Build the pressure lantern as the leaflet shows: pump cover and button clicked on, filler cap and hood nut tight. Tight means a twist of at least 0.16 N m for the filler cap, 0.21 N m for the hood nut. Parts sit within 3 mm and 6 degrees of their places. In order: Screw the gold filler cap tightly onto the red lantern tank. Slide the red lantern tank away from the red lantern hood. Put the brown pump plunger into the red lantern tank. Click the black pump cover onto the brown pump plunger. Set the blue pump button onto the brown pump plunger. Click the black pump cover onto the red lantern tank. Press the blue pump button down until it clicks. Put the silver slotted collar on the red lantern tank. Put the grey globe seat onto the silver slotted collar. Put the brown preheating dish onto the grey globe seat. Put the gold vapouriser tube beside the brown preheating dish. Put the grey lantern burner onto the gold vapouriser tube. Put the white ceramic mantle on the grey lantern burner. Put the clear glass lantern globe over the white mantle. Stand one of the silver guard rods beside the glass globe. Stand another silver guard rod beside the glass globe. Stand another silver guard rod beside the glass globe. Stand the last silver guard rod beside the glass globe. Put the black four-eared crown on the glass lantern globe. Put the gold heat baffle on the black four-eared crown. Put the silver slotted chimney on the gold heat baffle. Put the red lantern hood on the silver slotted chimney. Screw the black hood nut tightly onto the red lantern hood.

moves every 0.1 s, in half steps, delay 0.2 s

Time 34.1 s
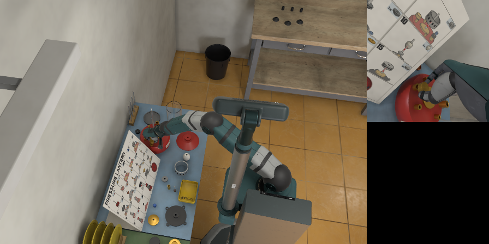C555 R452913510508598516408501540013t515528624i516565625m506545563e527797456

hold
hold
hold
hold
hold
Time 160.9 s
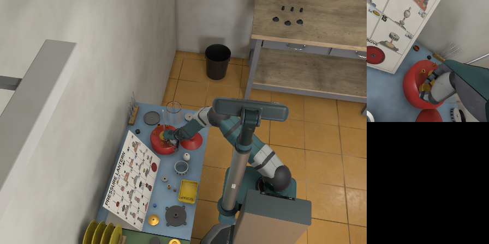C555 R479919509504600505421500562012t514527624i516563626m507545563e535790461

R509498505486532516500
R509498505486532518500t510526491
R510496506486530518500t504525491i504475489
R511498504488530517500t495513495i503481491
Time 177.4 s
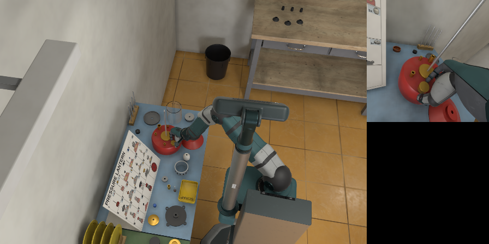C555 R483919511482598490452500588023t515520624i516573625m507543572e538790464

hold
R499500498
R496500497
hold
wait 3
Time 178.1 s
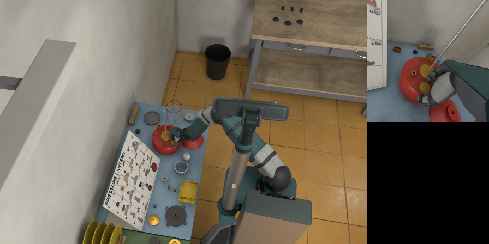C555 R483919510482598490452500587023t515520624i516573625m507543574e537790464

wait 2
R500498500501496497500
R500498500502492495500
R499498498505488491500
R497500499508482489500
R497500499511476486500
R496500497512472483500
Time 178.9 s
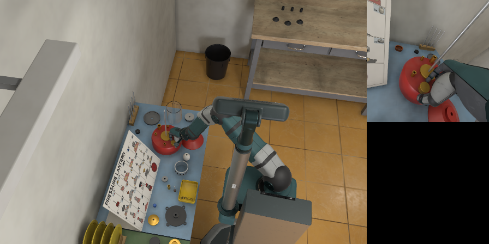C555 R483919510485599491447500585023t515520624i516573625m507543574e537790464

R496498497514470484500
R496498497514468484500
R498498496515470486500
R498500496516470488500
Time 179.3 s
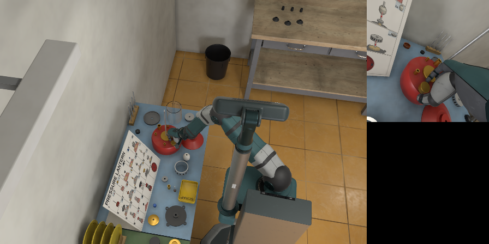C555 R483919510497600497432500574023t515520624i516573625m507543574e537789463

R498500496516472488500
R498500496513476489500
R498500496510484493500
R499500498507490496500
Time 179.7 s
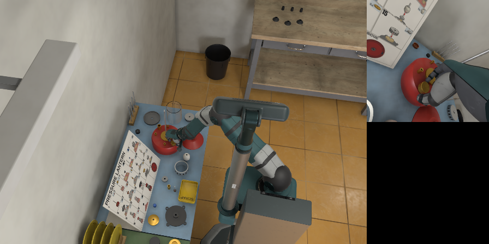C555 R483919510506599509418500558023t515520624i516573625m507543574e536789462

hold
hold
hold
Rt500505500i500497500
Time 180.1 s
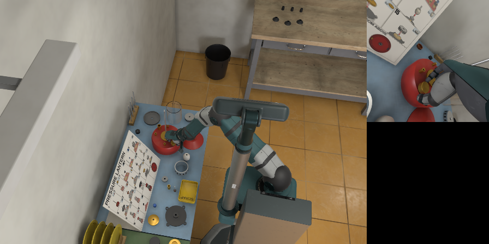C555 R483919510509598515414500550023t515520624i516573625m507543574e536789462

hold
Ri500497500
Rt500504500i500497500
Rt500504500
Ri500497500
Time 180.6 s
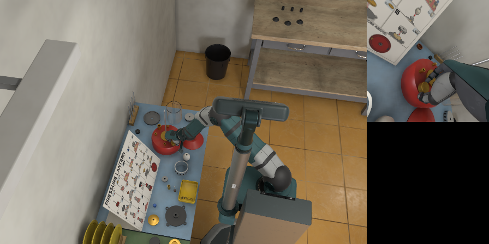C555 R482919510509598515414500551017t515524624i516570625m507543574e536789462

Rt500499500i500497500
hold
R500500500498502501500t500505499
R502500499496504502500t501516496i501488497m500500498
R503500501495510503500t502525492i503479493m500500497
R501498502490516507500t503526491i504476491m500500497
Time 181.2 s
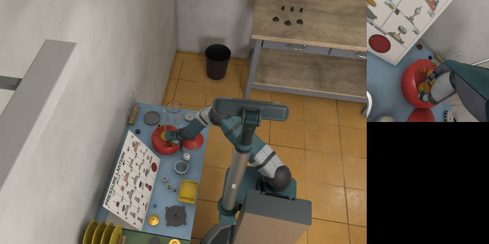C555 R482919510509599515414500551015t515526624i516567625m507543574e536789462

R502498504487522509500t503525491i504475490m500500497
R502498504487524511500m500500497
R501498502489520510500t504525491i502476491m500500497
R501498502492514506500m500500497
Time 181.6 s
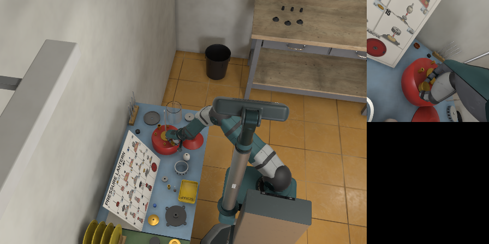C555 R483919510506600507420500560010t514529624i518566625m507543570e536789462

R501498502496508504500
R501498502t508525491m500500497
hold
hold
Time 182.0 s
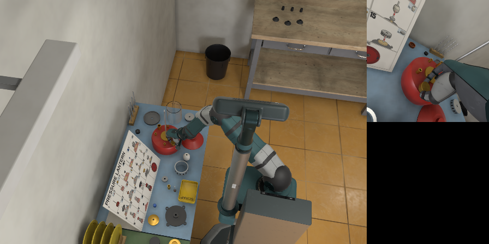C555 R483919510502600501427500568010t512529624i519565625m507543567e536790463

Rt508526491m500501498
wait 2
R500498500498502501500
R501498502497506504500t509526491m500501499
R501498502495512507500
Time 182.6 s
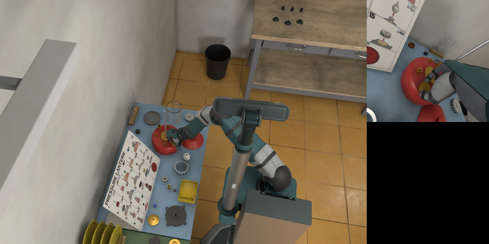C555 R483919510501600501427500568011t513529624i519565625m507544563e536790463

R503498501493516508500
R504498503491518509500t510526490
R504498503492518511500
R504498503495514507500t512526491
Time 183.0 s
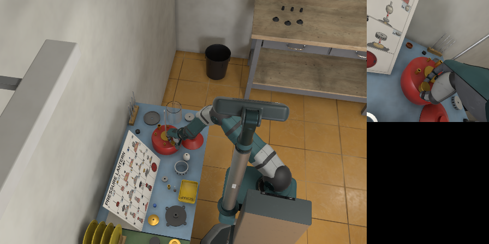C555 R483919510498600498432500573011t512529624i519565625m507545562e537790463

R504498503496510506500
Rt513526490
hold
hold
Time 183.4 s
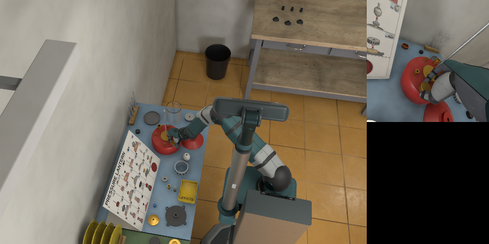C555 R483919510492600494439500579011t516529624i519565625m507545562e537790463

Rt500522492
Rt493518493i501480492
R506500499t493508498
Ri500485494
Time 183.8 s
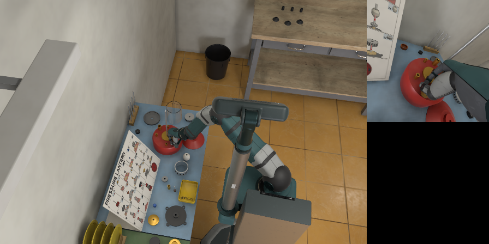C555 R482919510491599494439499580000t526547618i519555622m507545562e537790463

Rt493508497i500484493
Rt490490506i496511503m500498512
Rt492491506
Rt492492505
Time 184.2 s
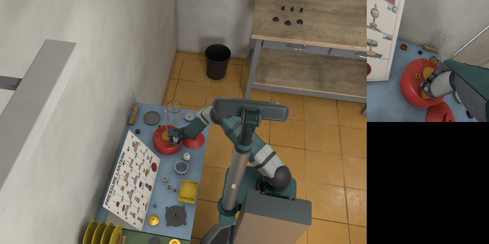C555 R482919510491599494440499580000t523549619i517555623m507545562e537789463

R505500497t492495504
R503494496t493497501i501493499
R503484496499498498500t494507497i503482495m500500497
R505474497501496497500t497517491i505473490
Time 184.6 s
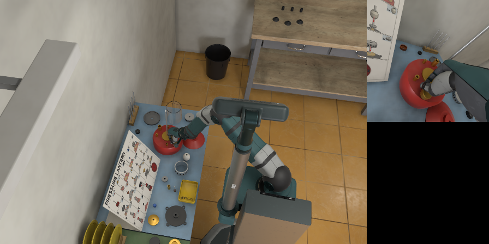C555 R482918510491599494440499580000t523548622i515566626m507543574e537789463

R510474497504492496500t498519490i504477490m500500497
R513482494509484491500m500500497
R513492489512476488500t495495502i499500501m499500503
R514496488514472484500
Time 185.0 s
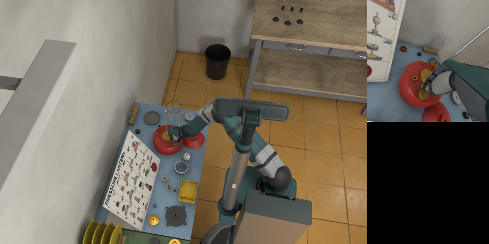C555 R483914510493600495438499578000t520549622i517557624m507543571e538785462

R517500489514472484500i498498501
R515500490513474487500t498498501i500496500
R513500491513478489500i500495500
R509498496508486494500i501494499
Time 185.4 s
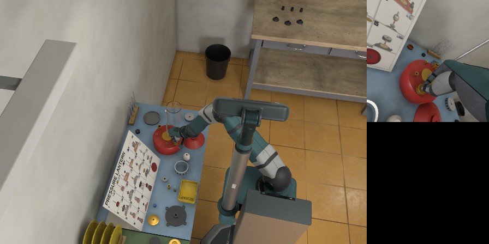C555 R486913509503600504424499565000t516544624i516558626m506543574e539783461

R505500497504492496500t500505498i501493498
Rt501517493i503483493m500500497
R502500499t503526488i505475488
Rt503527487i505474486m501500497
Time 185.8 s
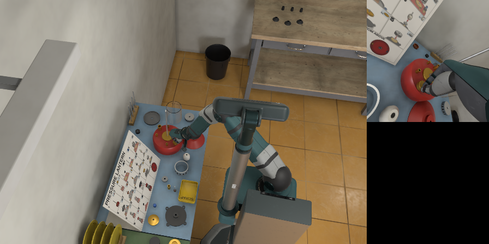C555 R488913508507599511417500556000t515542625i516554626m506543574e539782460

Ri505475487m501500497
Rt502519492i503483492
Rt502508497i501496498m499499510
Rt500482504i499519504m498511537
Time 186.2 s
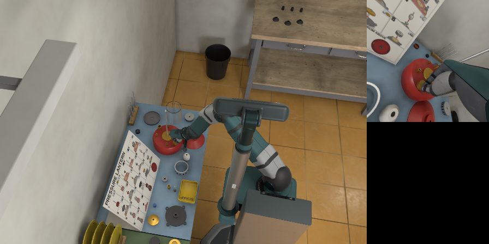C555 R489913507508599512417500556000t515545624i517553625m507543571e539782460

Rt498460503i500544501m497539552
Rt498450501i502546499m498556544
Rt501463498i504531496m499547520
Rt501475495i502515496
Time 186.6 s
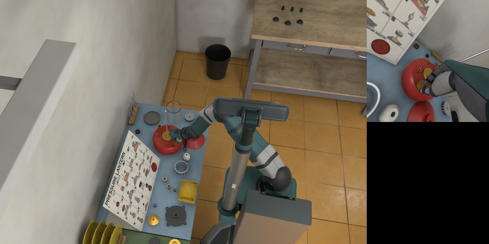C555 R489913507508599512417500556016t515531627i517572629m505552606e539782460

Rm500515499
hold
hold
hold
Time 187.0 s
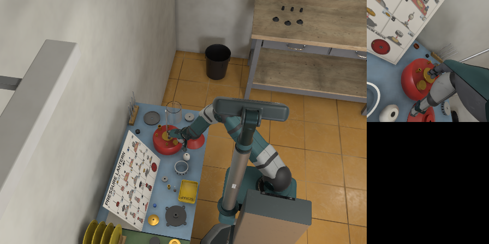C555 R489913507508599512417500556095t515491624i521603625m504600626e539782460

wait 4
R496502502t500506502i500497501m501496500
R494502505t500518502i500488501m501488500
R490502507
R488504508i500490499m500489500
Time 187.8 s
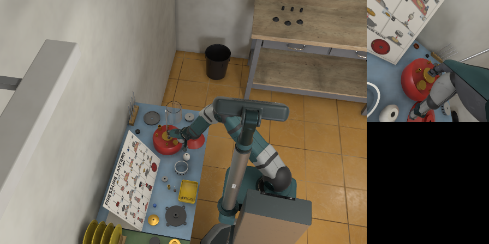C555 R488913508508599512417500556096t515489623i521603625m504606626e539782460

R486504507500498500500t500509500i500492499m500489500
R487506506t500511500i500490500m500489500
R490508507t500512500i500488500m500488500
R494512505i500489500m500488500
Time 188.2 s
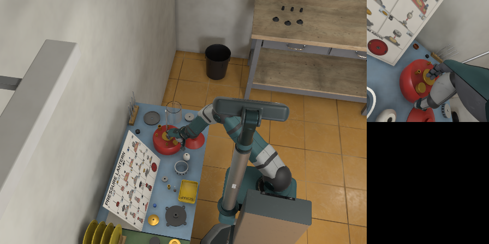C555 R486914509508599511417500556069t515507625i521589625m504591626e538784461

R497514504t501504499i500496499m500498499
R498516501t500501500i500497500m500496500
R500514500t501506499i500495499m500497499
R500512500t501515497i500488498m500492499
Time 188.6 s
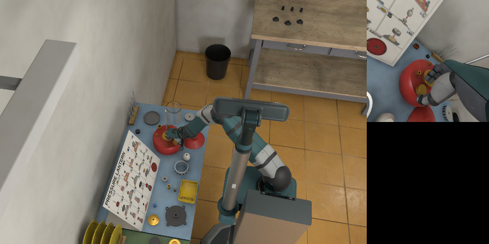C555 R484916510508599511417500555044t515518625i521576625m504578626e537786461

Rt500504500i500497500m500498500
Rt499495501i500504501
Rt499491501
hold
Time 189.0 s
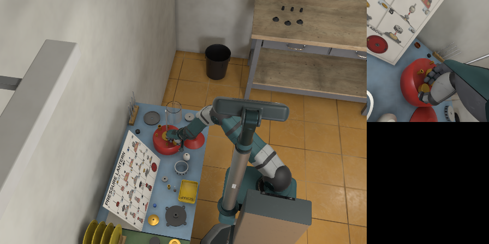C555 R484918510508599511417500555030t516526623i521568624m505573625e537788462

Rt500498500
hold
hold
hold
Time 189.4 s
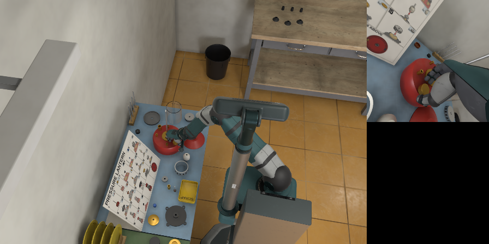C555 R484918510508599512417500555042t515518624i521575625m504575625e537788462

R504504498
R504506500
R504506500
hold
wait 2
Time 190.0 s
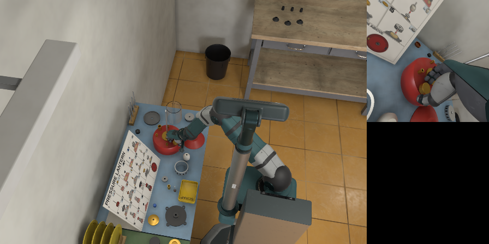C555 R485919510508599512417500556042t515518624i521575625m504575625e537789462

Rt500506500i500495500m500495500
hold
Ri500495500m500495500
Rt500505500i500495500m500495500
Rt500504500i500495500m500495500
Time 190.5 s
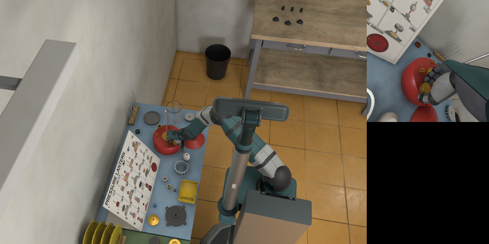C555 R485919510508599512417500556033t515523624i521571625m505571625e537789462

Rt500504500i500495500m500495500
Rt500502500i500495500m500495500
Rt500499500i500495500m499500500
Rt500505499i500497499m500498499
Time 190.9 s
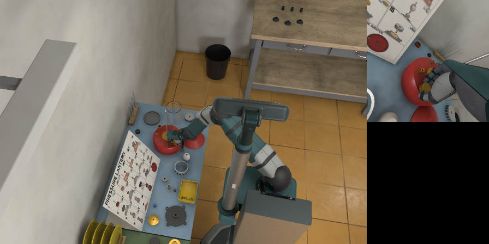C555 R485919510508599512417500556024t515526625i521565626m505566626e537789462

R502500499498502501500t501515496i500493497m500496498
R502500499498504501500t502523493i500488496m500492497
R501498502496506502500t501517495i500490497m500494498
R501498502496508504500m500493498
R501498502494512505500
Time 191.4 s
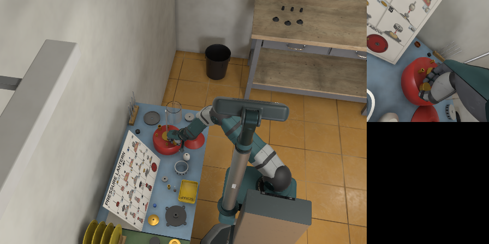C555 R485920510507599510418500557021t516529624i521564625m504565625e537789462

R501498502494512505500
R501498502496510504500
R501498502497506504500
R501498502496504502500
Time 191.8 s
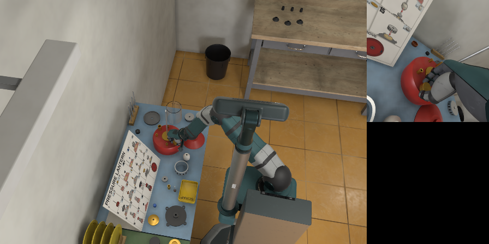C555 R485920510505600506422500563020t515529624i522563625m504565625e537789463

R501498502498504501500t502517495i499490497
Rt503519494i499488496m501493497
Rt503521493i499487496m501492497
Rt504522492i499487495
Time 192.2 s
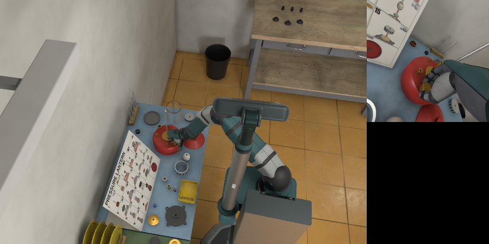C555 R485920510503600504424500565020t514529624i522563625m504565625e537789463

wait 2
R500496500498502501500
R501496502498504501500
R501496502497506504500
R501496502496510504500
R502496504494512505500
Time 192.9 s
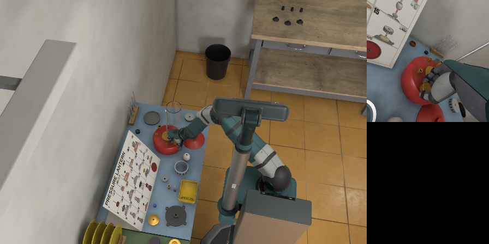C555 R485920510503600503425500566020t515529624i522562625m504564625e537789463

R502496504494512505500
R502496504496510504500
R502496504497508504500
R503496501497506504500t506523493m500492497
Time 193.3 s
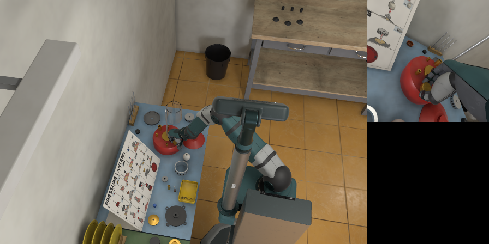C555 R485920510500600500430500571019t513529624i522562625m505564625e537789463

hold
hold
R502496504498502501500
R502496504498504501500t508523493
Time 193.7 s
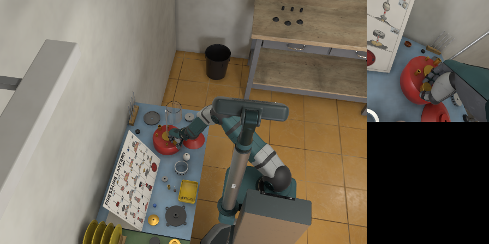C555 R485920510498600498433500574019t513529624i522562625m504565625e537789463

R504496503497506504500
R504496503496508506500
R504496503496512506500
R504496503495512507500
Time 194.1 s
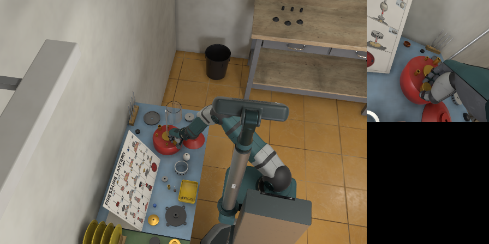C555 R485920510496600497434500575019t513529624i522562625m504565625e537789463

R504496504495512507500
R504496504496510504500
R504496504497508504500
R504496503497506504500
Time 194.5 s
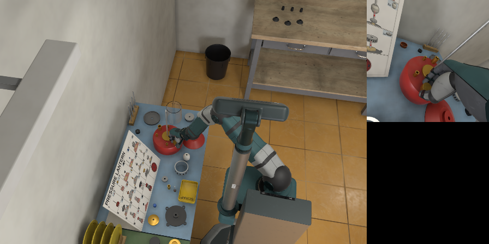C555 R485920510492599494440500580019t515529624i522561624m504565625e538789464

Rt507522492i498489496m500491497
hold
hold
Rt504512497i500494498m500495498
Rt500500501i501500500m501500500
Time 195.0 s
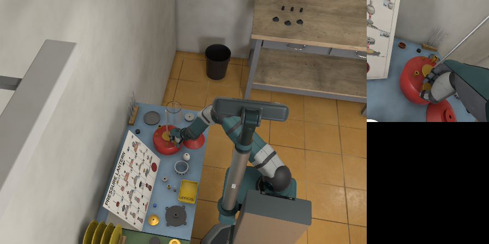C555 R485920510490599493442500582019t514529624i521562625m504565625e538789464

Rt500498500i501502500m500502500
Rt500497500i500504500m500504500
Rt501492499i500509500m500509500
Rt501492499i499510500m500507500
Rt501494499i499507500m500504500
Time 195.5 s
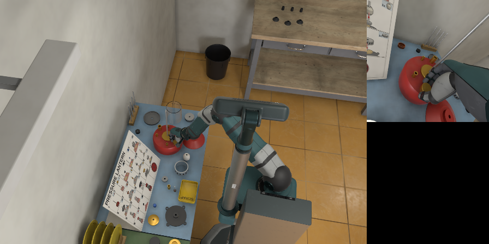C555 R485919511490599493443500582026t514525625i522565625m505568625e538789464

Rt501499500
hold
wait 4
R500488500
R500476500
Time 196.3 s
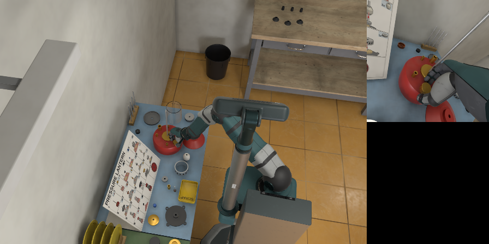C555 R485919511490599493443500582039t515520624i521573625m505574625e538789464

R495472498503494496500
R489476496506486495500
R481484494509478491500
R476494492513472489500
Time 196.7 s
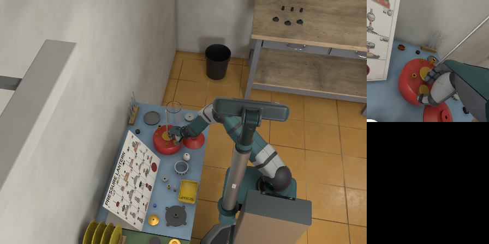C555 R484915510491599494440500580039t515520624i521573625m505574625e539786463

R472500489514468488500
R469500491516466488500
R468502489515466486500
R470500488516468488500
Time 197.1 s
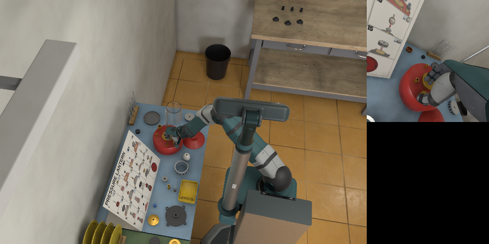C555 R480914509500600503426498567038t515520624i521573625m504573625e537786461

R474498488514470488500
R478498491513472489500
R481500494510480493500
R488502495507488496500
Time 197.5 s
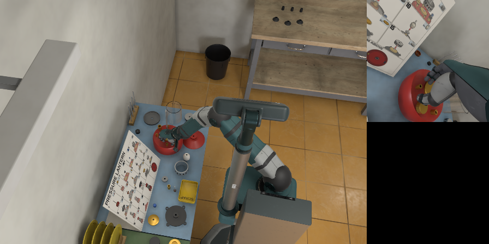C555 R475914508507599514413499549039t515520624i521573625m504574625e534787459

R495500498504494498500
R499500498
hold
hold
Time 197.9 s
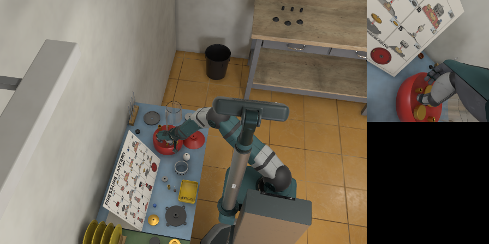C555 R473914507509598519409500541039t515520624i521573625m504574625e533788458

R500502500t500505500i500497500m500496500
R500504500
R500506500t500505500i500497500m500496500
R500508500t500504500i500497500m500496500
R500508500i500497500
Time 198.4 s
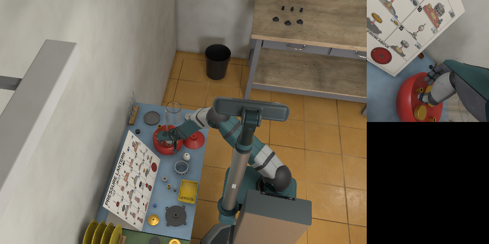C555 R473915507509598519409500541032t515524624i521571625m505570625e533788458

R500508500i500497500
R502510499t500502499i500500501
R502514499t500509498i500496499m500497499
R500516500t500503500i500499500m500499500
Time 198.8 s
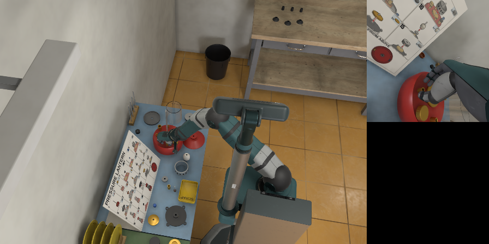C555 R473916507509598519409500541026t516527624i521567625m505567625e532790458

R500514500t500508498i500494498m500497499
R500508500t499495501i500501501m500501501
hold
Rt500494502
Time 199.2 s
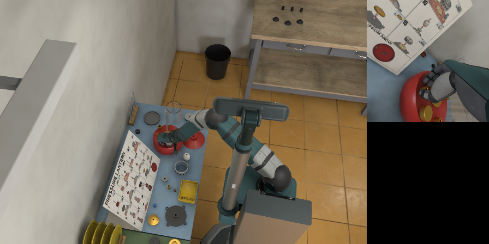C555 R473919507509598519409500542017t516533623i521564624m505565624e532792459

Rt500497501
Rt500499500
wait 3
Rt500505500i500494500m500495500
hold
Rt500505500i500494500m500494500
